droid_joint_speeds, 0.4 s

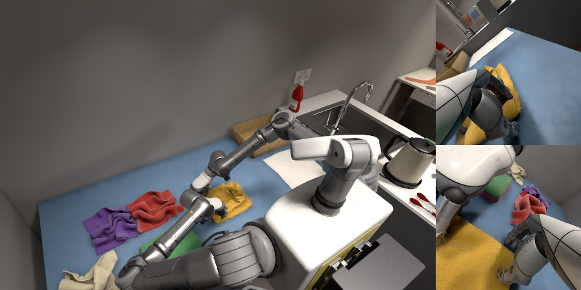R joints 80 27 -107 90 97 -19 -21, 584 50 20, 0 -2 -100, 0 100 -2, 48, tips 13 19 134, 24 83 135, 7 83 135, -11 81 132. L joints 28 40 -57 120 59 -58 -22, 446 45 22, 1 -6 -100, -1 100 -6, 45, tips 14 -21 134, 25 -82 135, 7 -81 135, -12 -81 132. Torso joints 795. Base. Camera -120 446 1081, 63 -42 -66, -52 -85 5

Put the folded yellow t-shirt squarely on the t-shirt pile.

[0.00, 0.03, 0.00, 0.02, 0.00, 0.00, -0.01, 0.64, 0.003, 0.009, 0.000, 0.001, -0.011, 0.000, 0.000, -0.016, 0.000, 0.000, -0.011, 0.000, 0.01, -0.03, -0.01, -0.01, -0.02, -0.01, 0.01, 0.59, 0.001, -0.002, 0.000, 0.000, 0.010, 0.000, 0.000, 0.006, -0.002, 0.000, 0.004, 0.000, 0.000, 0.000, 0.000, 0.000]
